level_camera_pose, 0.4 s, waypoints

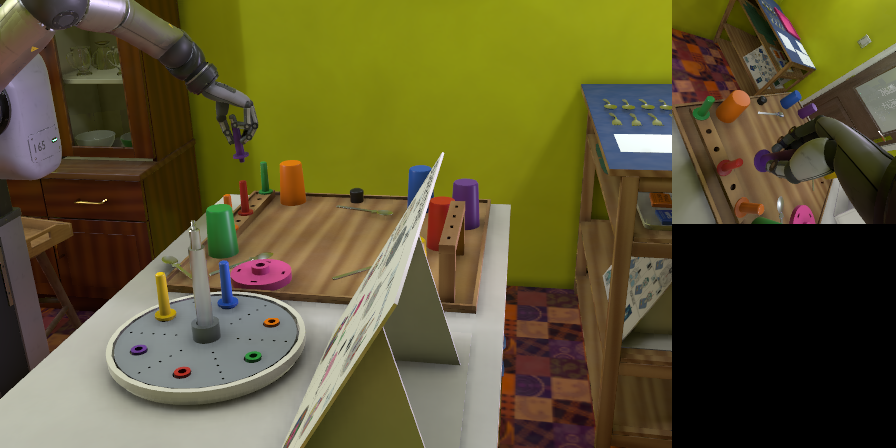R -201 356 1376, 1 100 0, 99 -1 11, 9, tips 12 27 105, 18 48 105, 3 48 105, -8 34 55. Base. Camera 1336, -2 37 93, 100 4 0
R450589594501600500599499511009t500500500i500500500m500500500r500500500 B500500500

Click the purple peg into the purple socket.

R445588566500600500599500488000t501507498i498503501m500502502
